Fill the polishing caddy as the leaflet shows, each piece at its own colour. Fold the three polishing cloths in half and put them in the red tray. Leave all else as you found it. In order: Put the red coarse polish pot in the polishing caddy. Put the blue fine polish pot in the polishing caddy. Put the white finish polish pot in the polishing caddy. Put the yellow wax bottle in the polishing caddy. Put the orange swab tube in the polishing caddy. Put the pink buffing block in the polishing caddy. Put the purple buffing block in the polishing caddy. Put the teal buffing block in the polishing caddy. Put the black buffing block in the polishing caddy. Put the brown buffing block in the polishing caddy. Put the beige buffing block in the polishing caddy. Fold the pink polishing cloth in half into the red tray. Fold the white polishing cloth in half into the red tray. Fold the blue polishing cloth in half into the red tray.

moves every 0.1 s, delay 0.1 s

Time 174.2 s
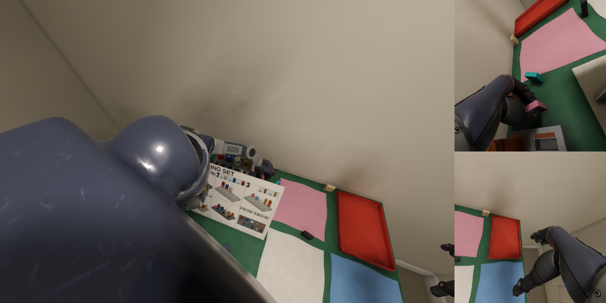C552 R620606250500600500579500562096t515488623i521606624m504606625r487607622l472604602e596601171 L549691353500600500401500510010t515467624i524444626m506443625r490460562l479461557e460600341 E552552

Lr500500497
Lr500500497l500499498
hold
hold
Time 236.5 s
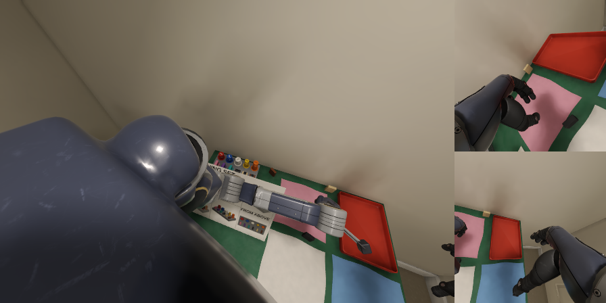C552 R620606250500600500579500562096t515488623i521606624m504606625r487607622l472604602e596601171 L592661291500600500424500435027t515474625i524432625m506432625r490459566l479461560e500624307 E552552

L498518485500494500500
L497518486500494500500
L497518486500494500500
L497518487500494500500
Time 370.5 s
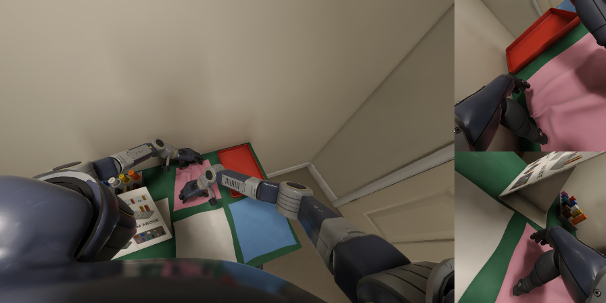C556 R459691308498600500402498478096t515488623i521605624m504606625r487607621l472603603e548613283 L448689354502600500405502469096t515512623i521396625m504394625r487393621l472397603e396595290 E512556

Rt500509502i500498501m500498500 Lm500505500r500505500l500502501
R501500499t500518504i500494502m500497501r500495500l500497502 Lt500490502m500501500r500505500l500501501
R501500499t500504500i500495500m500495500r500496500l500499500 L501500499t500496500m500503500r500504500l500502501
R501500500t500500499m500491500r500494500l500497502 L502500499t500495500i500501498m500509500r500506500l500504502
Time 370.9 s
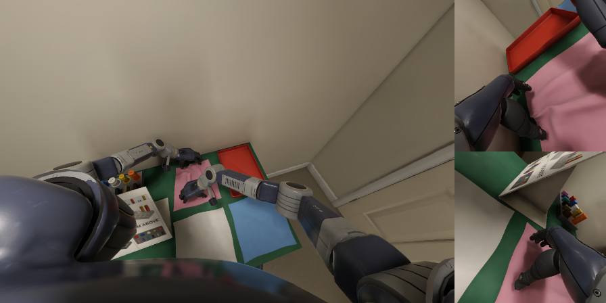C556 R459691308498600500402498478086t515500626i521600626m504603626r487601621l472601604e548613283 L448689355502600500405502470088t515504625i521404627m504398625r487400621l473401605e397595291 E512556

R501501500500500499500t500494498m500496500r500494500l500495502 L502499499500500501500t500497499i500504498m500511500r500506500l500503501
Rt500502499i500497500m500495500r500494500l500495502 L501499499t500493500m500508500r500509500l500505502
R501500500t500503500i500495500m500495500r500494500l500498501 L501500500i500508499m500505500r500506500l500505502
R502500500t500507500i500491500m500492500r500494500l500495502 Lt500491500i500507500m500508500r500509500l499506501
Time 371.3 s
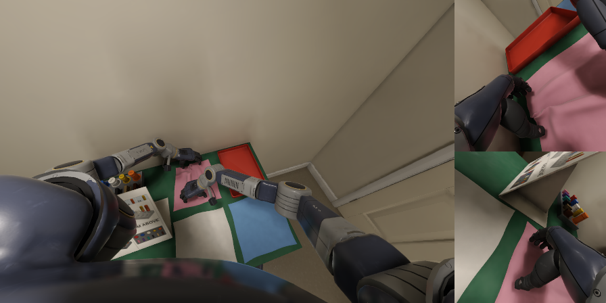C556 R459692308499600500402499478081t515499625i521596626m504595626r488593621l472595607e547613283 L448689355502600500405502469075t515498624i521408625m504409625r488408621l473409608e397595291 E512556

R502501500t500503500i500498500m500499500r500497500l500497501 L502499499t500495500m500505500l500505501
Rt501516500i500493500m500497499r500497500l500495502 L502499499500500501500t500492500i500506500m500508500r500505500l500507500
R501500499t500503500i500495500m500495500r500495500l500494501 Lt500496500i500505500r500505500l500504499
R501500499t500505500i500492500m500491500r500495500l500493501 Lt500492500i500505500m500505500r500505500l499505498
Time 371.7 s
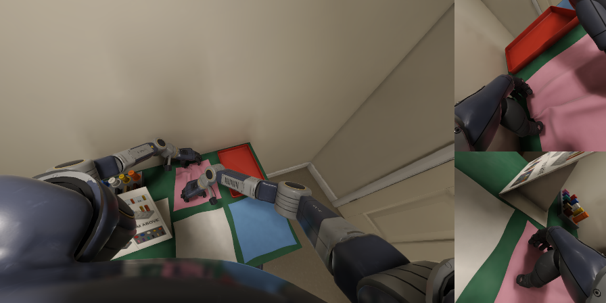C556 R459692309499600500402499478065t515509625i521588626m504590625r488588621l472591609e547613283 L449690355501600500405501470059t515490624i521417625m504416625r488416621l473418611e397595292 E512556

R501500499500500499500t500501499m500495500r500495500 Lt500496500i500505500m500505500r500505500l499500499
R501500499t500502500i500496500m500495500r500496500l500498500 L501499500t500496500i500505500m500505500r500505500l500502500
Rt500503500l500499500 Lt500496500i500504500m500504500l500501500
Rt500508500i500495500m500497500 L501500499t501490499i500505500r500503500
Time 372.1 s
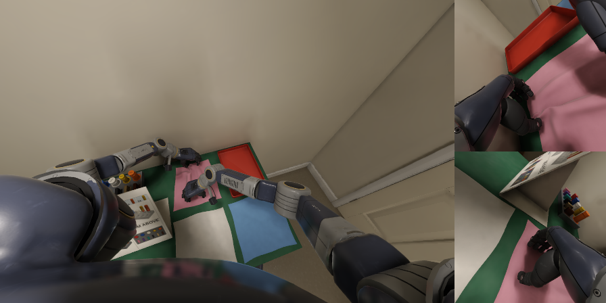C556 R460692309500600499402500478056t515511625i521582626m504582625r488582621l472584609e547613283 L449690355501600500405501470047t515485624i521423625m504423625r488422621l472420609e397595292 E512556

Rt500502500i500499500m500499500 Lt500498500i500501500
Rt500508499i500495500m500497500 Lt501490498i500506499m500504499
Rt500497500i500502500m499500500 Lt500503500i500499500m500501500
R501502499m500501500
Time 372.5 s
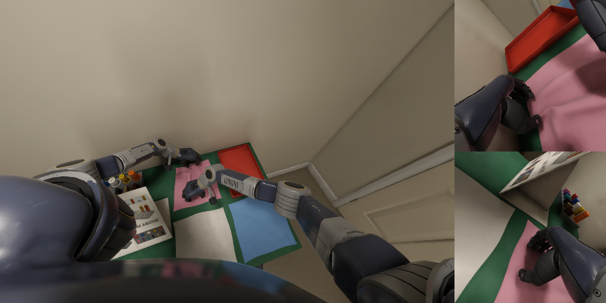C556 R459692309500600499402500478046t515517624i521578626m504580625r488581621l472583609e547613283 L449690355501600500405501470035t516477623i521427625m504426625r488424621l472422609e397595292 E512556

R501505499m500501500
R501504498
R500502498
R501501499
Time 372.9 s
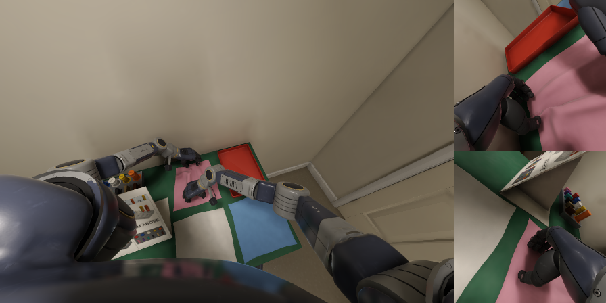C556 R460694309500600499402500478052t515513625i521581626m504581625r488581621l472583609e546613282 L449690355501600500405501469042t515481624i521425625m504425625r488424621l472422609e397595292 E512556

R501501499
R501502499
hold
R501502499
